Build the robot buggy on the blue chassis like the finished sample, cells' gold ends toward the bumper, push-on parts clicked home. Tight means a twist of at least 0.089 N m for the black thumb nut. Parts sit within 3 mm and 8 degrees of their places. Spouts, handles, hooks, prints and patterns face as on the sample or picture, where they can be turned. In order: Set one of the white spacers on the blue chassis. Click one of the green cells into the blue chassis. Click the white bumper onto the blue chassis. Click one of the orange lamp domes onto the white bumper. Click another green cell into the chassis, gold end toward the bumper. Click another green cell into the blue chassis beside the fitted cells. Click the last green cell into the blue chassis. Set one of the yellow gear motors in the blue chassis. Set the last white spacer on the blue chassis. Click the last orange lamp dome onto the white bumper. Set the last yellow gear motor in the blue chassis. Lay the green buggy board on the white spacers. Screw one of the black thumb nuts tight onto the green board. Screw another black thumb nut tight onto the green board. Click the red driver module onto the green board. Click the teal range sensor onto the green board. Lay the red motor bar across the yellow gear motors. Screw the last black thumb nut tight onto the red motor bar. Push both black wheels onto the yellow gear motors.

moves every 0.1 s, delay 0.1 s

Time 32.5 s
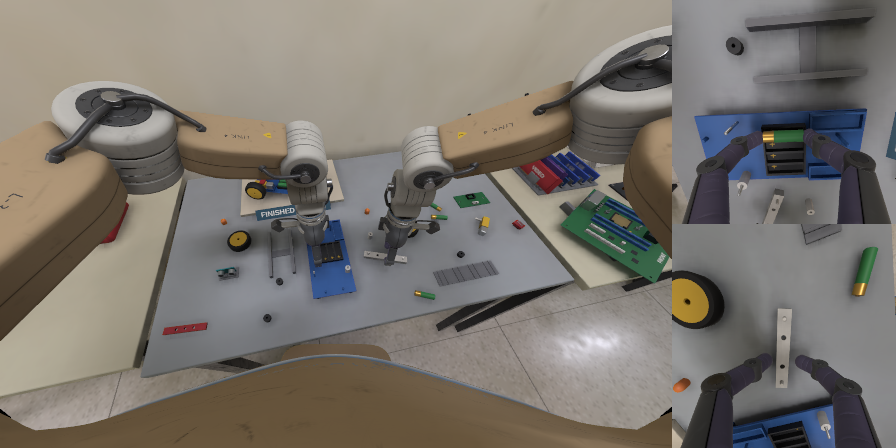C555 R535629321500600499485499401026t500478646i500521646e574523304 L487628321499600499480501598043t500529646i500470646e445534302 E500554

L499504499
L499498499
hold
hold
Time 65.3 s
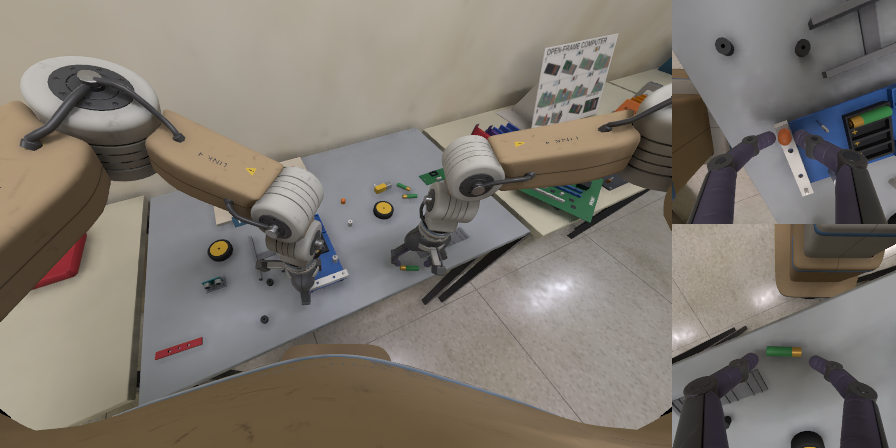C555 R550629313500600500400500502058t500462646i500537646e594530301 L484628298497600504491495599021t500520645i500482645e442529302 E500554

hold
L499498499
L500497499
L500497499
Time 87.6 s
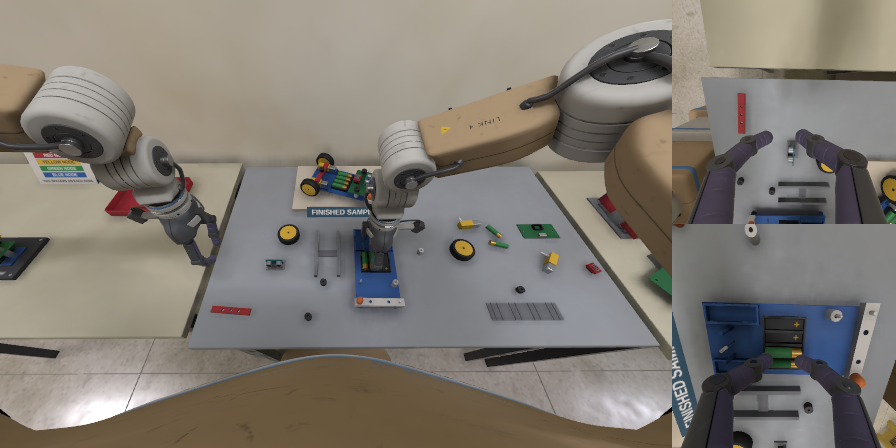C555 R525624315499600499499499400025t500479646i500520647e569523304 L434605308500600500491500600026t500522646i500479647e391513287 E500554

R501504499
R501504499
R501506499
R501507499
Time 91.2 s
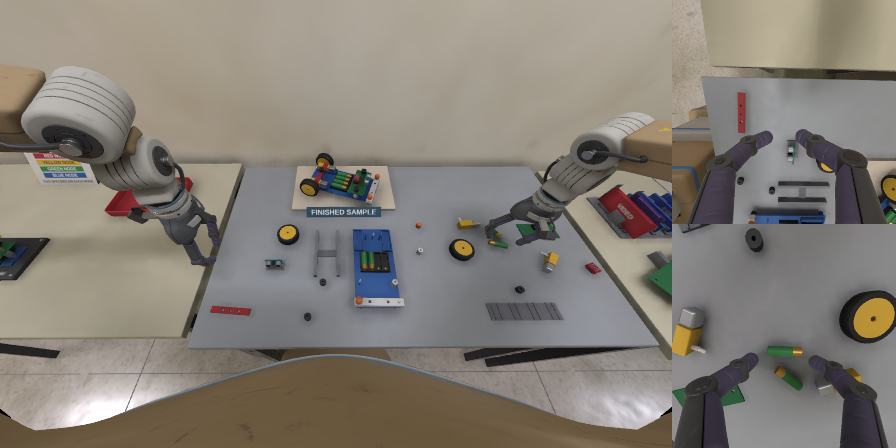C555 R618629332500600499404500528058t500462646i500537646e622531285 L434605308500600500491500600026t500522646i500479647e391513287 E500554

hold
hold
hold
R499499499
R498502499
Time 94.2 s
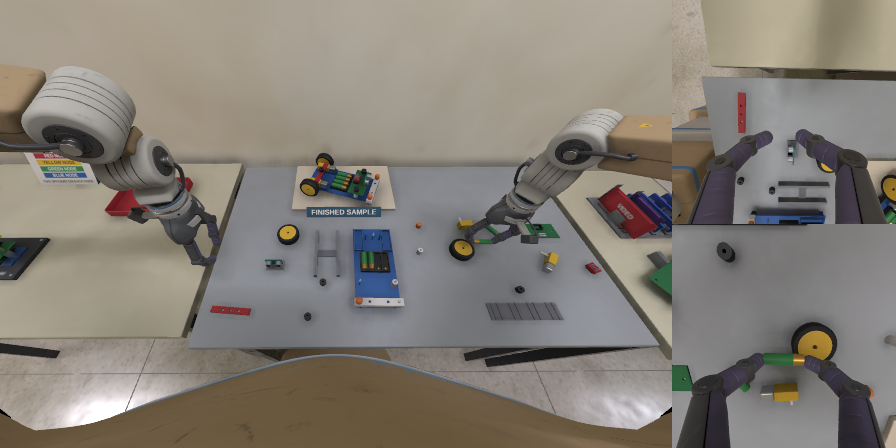C555 R597626329500600500400500495043t500470646i500529646e620529286 L434605309500600500491500600026t500522646i500479647e391513287 E500554

R447495489500462500500
R448495489499463501500
R448495489499464501500
R448495489500463500500e464492519
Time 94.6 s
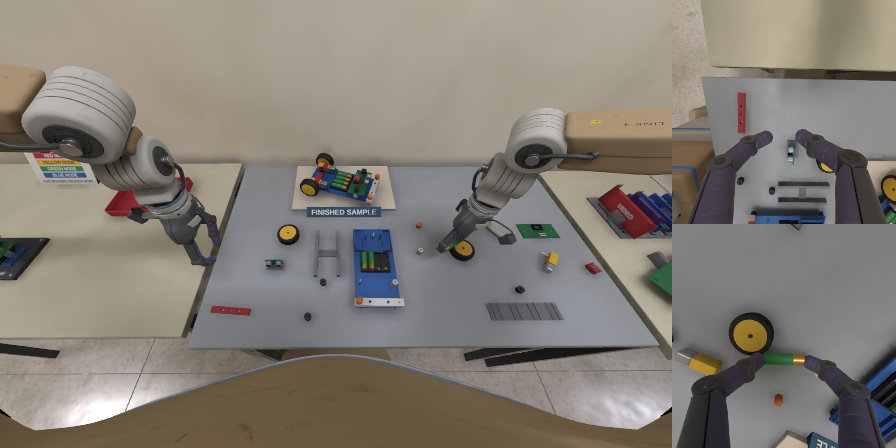C555 R574624324500600500419500442043t500470646i500529646e611527293 L434605308500600500491500600026t500522646i500479647e391513287 E500554

R448495489500463500500
R447495489500462501500
R449496489500464501500
R448495489500465500500
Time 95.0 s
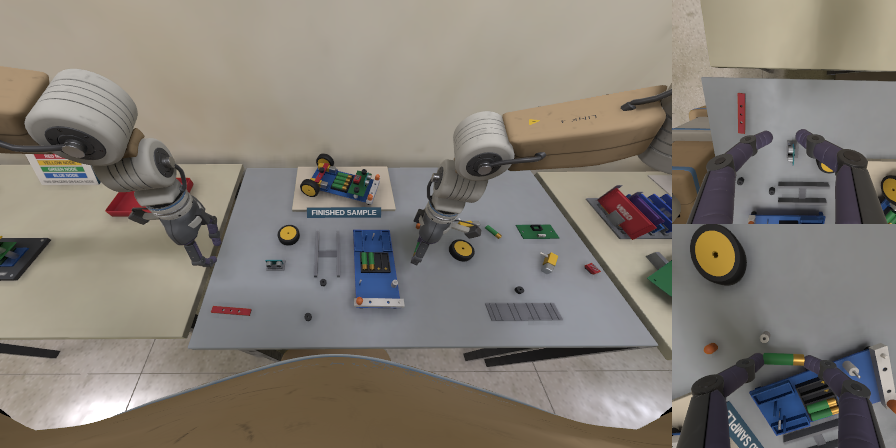C555 R551623319500600500464500407043t500470646i500529646e595525301 L434606308500600500491500600026t500522646i500479647e391513287 E500554

R454497491500472500500
R462500492500483501500
R474505494500492501500
R486510496500497500500
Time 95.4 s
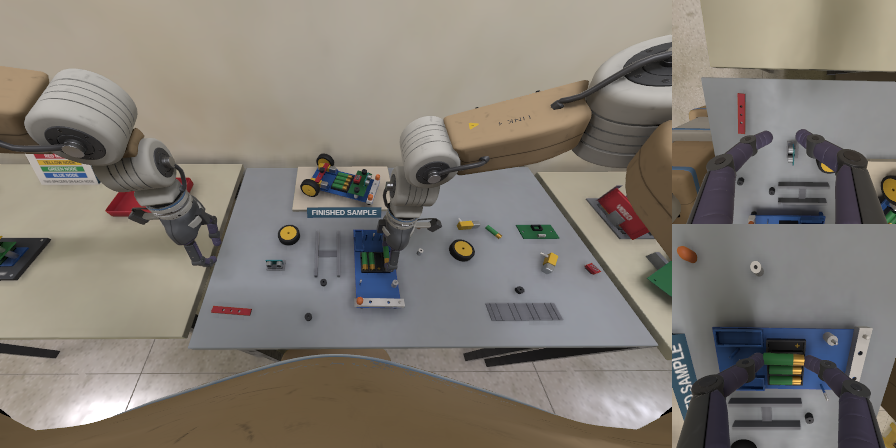C555 R531623316500600500500500400043t500470646i500529646e576525304 L434606308500600500491500600026t500522646i500479647e391513287 E500554

R494510498
hold
hold
hold
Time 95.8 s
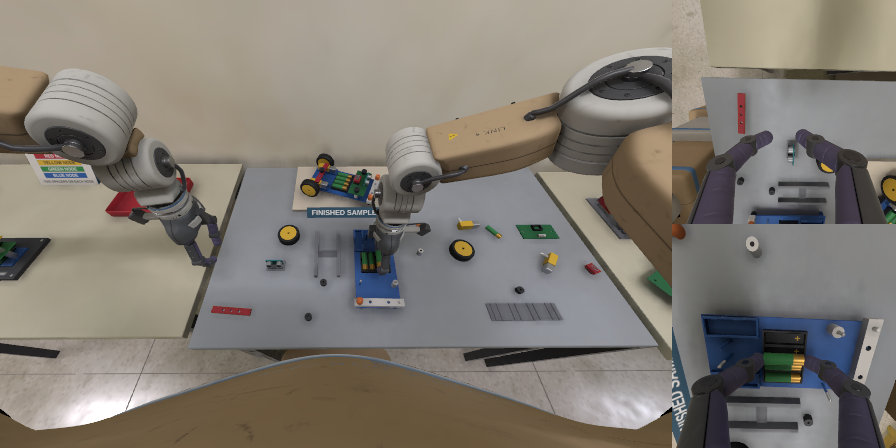C555 R529626315500600500500500400043t500470646i500529646e573527304 L434606308500600500491500600026t500522646i500479647e391513287 E500554

hold
hold
R502500499
R502501499501499501500
R502502499
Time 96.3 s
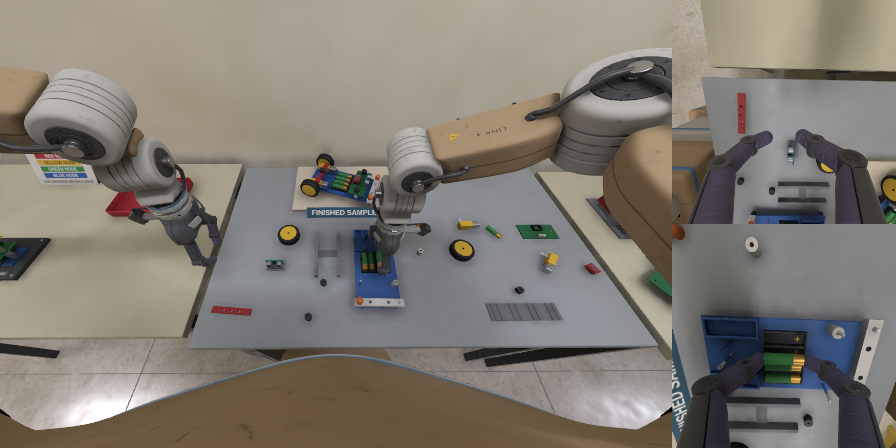C555 R529627315500600500500500400043t500470646i500529646e573527304 L434606308500600500491500600026t500522646i500479647e391513287 E500554

R501503499
R501503499
R501503499
R501504499
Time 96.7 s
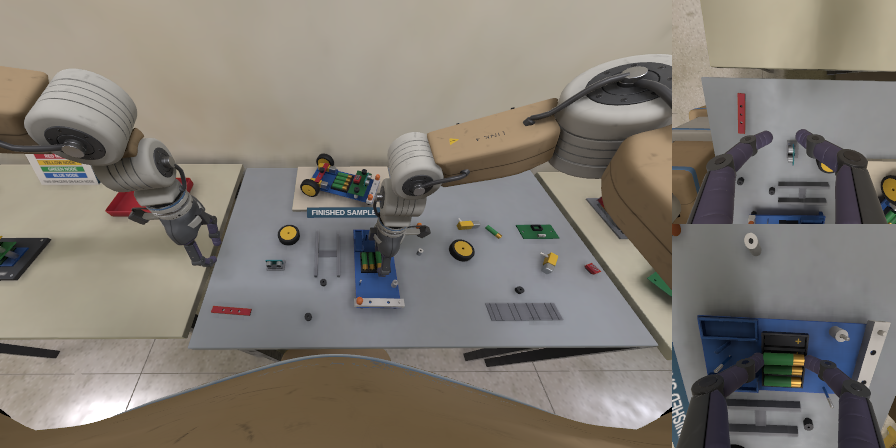C555 R529629315499600501501501400043t500470646i500529646e574529305 L434606308500600500491500600026t500522646i500479647e391513287 E500554

R501504499
R501498499
hold
hold
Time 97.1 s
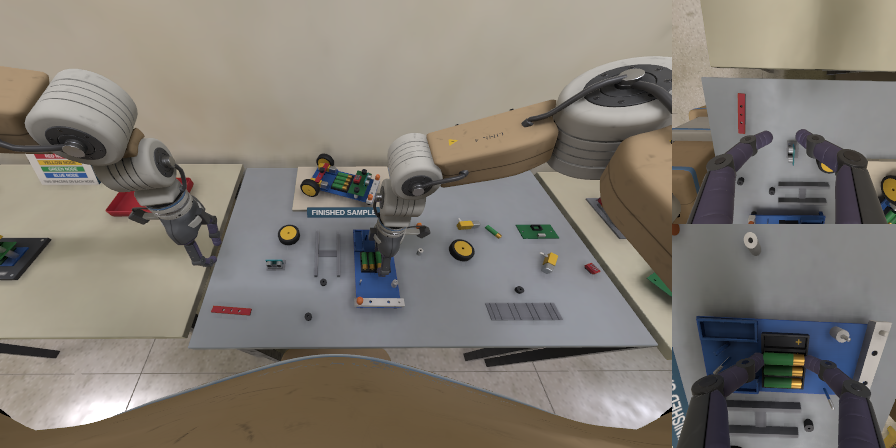C555 R529629316499600501501501400043t500470646i500529646e574529305 L434606309500600500491500600026t500522646i500479647e391513287 E500554

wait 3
Rt500511497i500484496
Rt500503500i500496500
Rt500498500i500501500
Rt500496500i500503500
Ri500504500
hold
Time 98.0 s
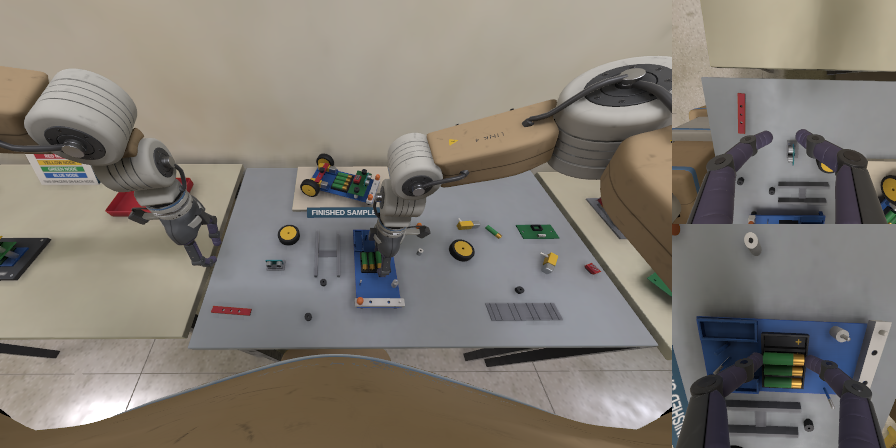C555 R529629315499600501501501400048t500467646i500532646e574529305 L434606308500600500491500600026t500522646i500479647e391513287 E500554

Rt500498500i500502500
Rt500499500
hold
R501498498
hold
R501497499
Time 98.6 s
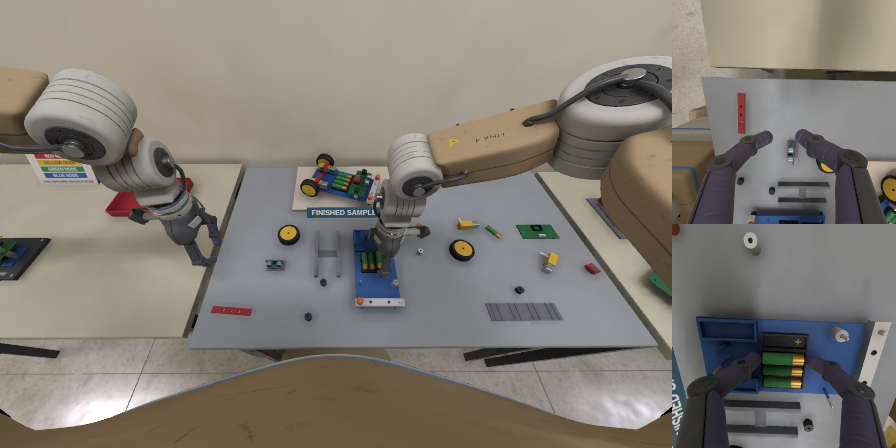C555 R529628315499600501501501400053t500465646i500534646e574529305 L434606308500600500491500600026t500522646i500479647e391513287 E500554

R501495499
R501492499
R501490499
R501490499
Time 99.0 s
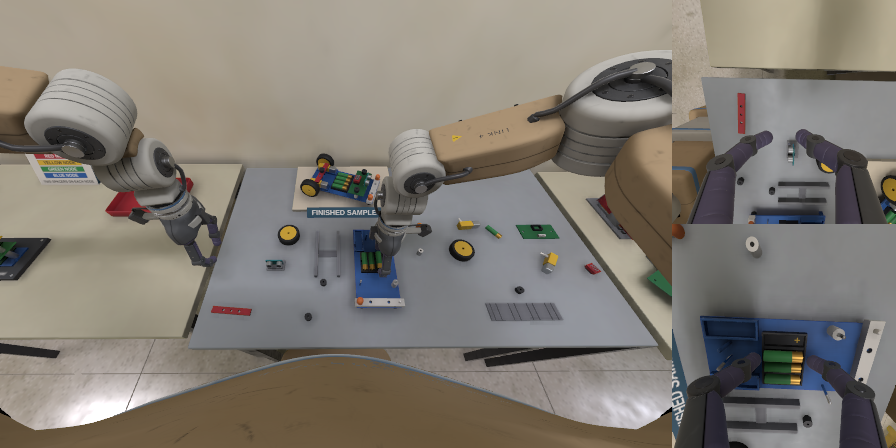C555 R529626315499600501501501400053t500465646i500534646e574527304 L434606308500600500491500600026t500522646i500479647e391513287 E500554

R501491498
hold
hold
Rt500503500i500498500
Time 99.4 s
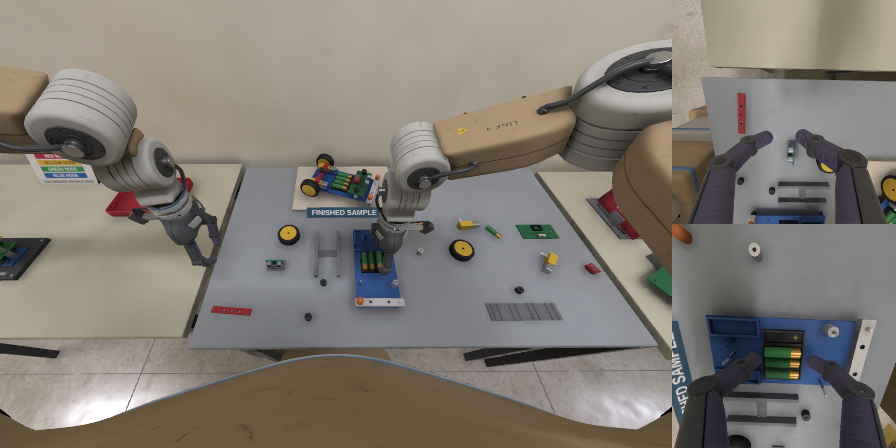C555 R530624315499600501501501400053t500465646i500534646e575526304 L434606308500600500491500600026t500522646i500479647e391513287 E500554

R501498499t500512500i500488500
Rt500512500
Rt500507500i500489500
Rt500504499i500494499
Rt500502500i500499500
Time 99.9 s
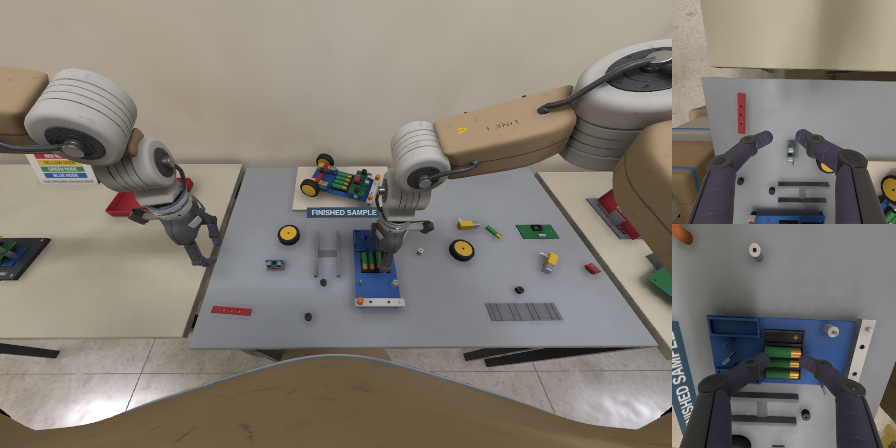C555 R530624315499600501501501400031t500476646i500524647e575526304 L434606308500600500491500600026t500522646i500479647e391513287 E500554

Rt500505499i500495499
Rt500501500i500500501
Rt500504499i500494499
Rt500499501i500501501
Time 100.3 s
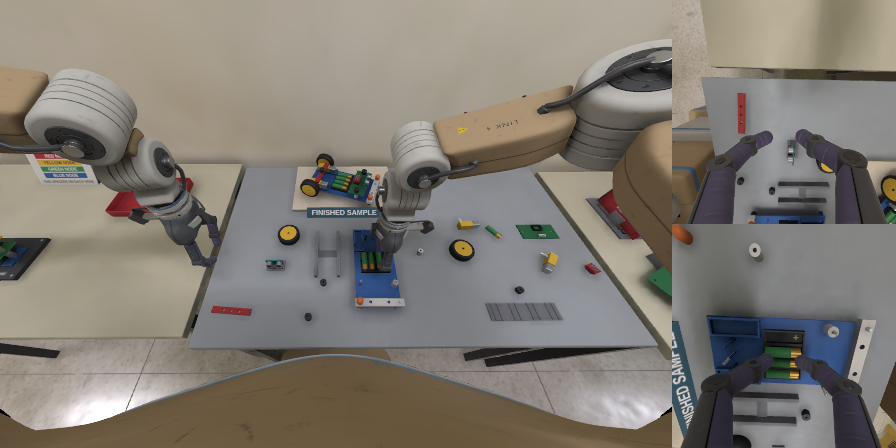C555 R530624315499600501501501400022t500480645i500519646e575526304 L434606308500600500491500600026t500522646i500479647e391513287 E500554

Ri500501500
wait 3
R501500500
R501502500
R501503499
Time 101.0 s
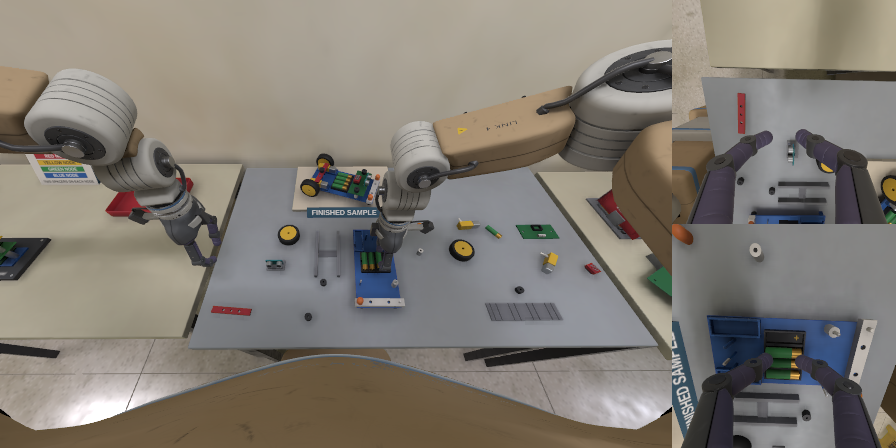C555 R530624315499600501501501400025t500479646i500521646e575526304 L434606308500600500491500600026t500522646i500479647e391513287 E500554

R500504499
R500504499
R501504499
R501505499
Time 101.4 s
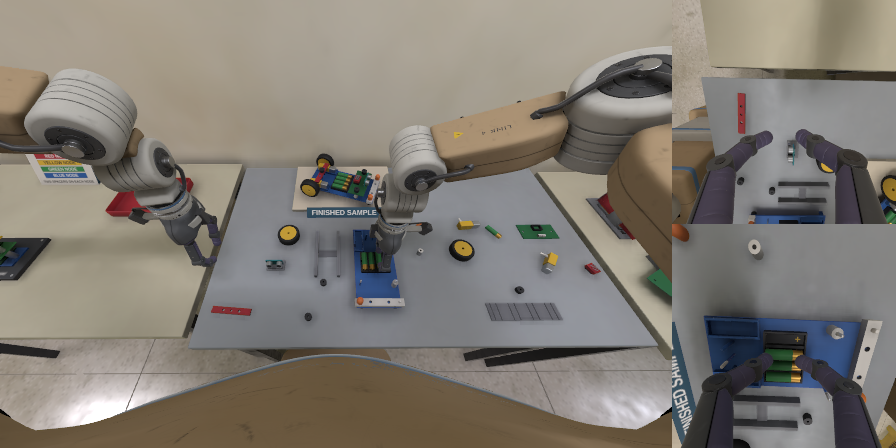C555 R529626316499600501501501400025t500479646i500521646e574527305 L434606309500600500491500600026t500522646i500479647e391513287 E500554

R501507499i500500501
R501508499
R501507499t500500499
R501499499
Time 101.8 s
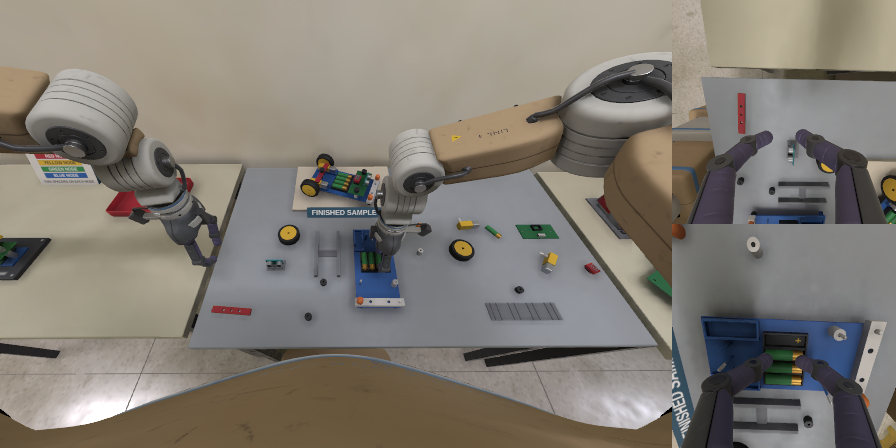C555 R530627316499600501501501400025t500479646i500521646e574528305 L434606309500600500491500600026t500522646i500479647e391513288 E500554

hold
hold
Rt500500501
hold
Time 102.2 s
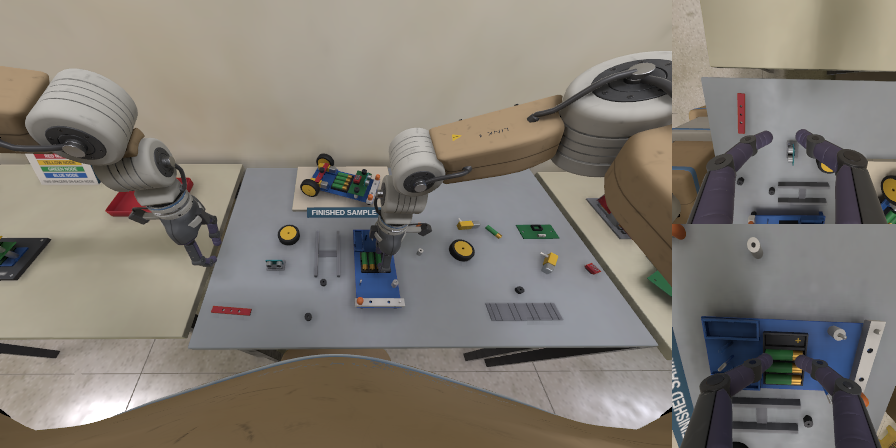C555 R530627316499600500501500400025t500479646i500520646e574528305 L434606309500600500491500600026t500522646i500479647e391513287 E500554

hold
R501498499t500498500i500503501
R501496499
R503489499
R508482501t500495500i500505500
